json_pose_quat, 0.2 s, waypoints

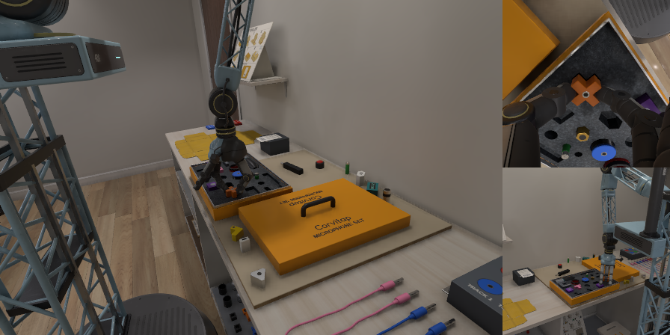R 435 72 835, -2 1 -100, -82 57 2, 25, tips 0 -26 176, 30 114 166, 0 22 178, -30 114 166. Base. Camera 353 -745 1242, 17 91 -39, 97 -22 -9
{"arm": {"position": [0.435, 0.072, 0.835], "rotation": [0.005, 0.465, -0.886, -0.008], "gripper": 0.025, "thumb": [0.000, -0.026, 0.176], "index": [0.030, 0.114, 0.166], "middle": [0.000, 0.022, 0.178], "ring": [-0.030, 0.114, 0.166]}, "base": [0.000, 0.000, 0.000]}

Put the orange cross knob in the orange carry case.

{"arm": {"position": [0.435, 0.072, 0.832], "rotation": [0.004, 0.464, -0.886, -0.008], "gripper": 0.027, "thumb": [0.000, -0.027, 0.176], "index": [0.030, 0.114, 0.167], "middle": [0.000, 0.023, 0.178], "ring": [-0.030, 0.113, 0.166]}, "base": [0.000, 0.000, 0.001]}
